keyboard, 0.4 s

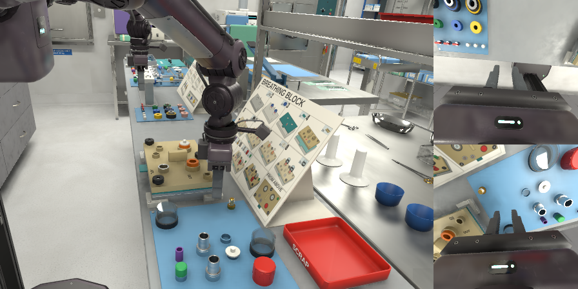R 21 374 608, 0 100 0, 0 0 -100, 24. L -271 300 1197, 0 100 0, 28 0 -96, 27. Base. Camera 1321, 2 40 92, 100 -6 0

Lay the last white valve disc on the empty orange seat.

R> d29 f9 s86 q4 L> s1
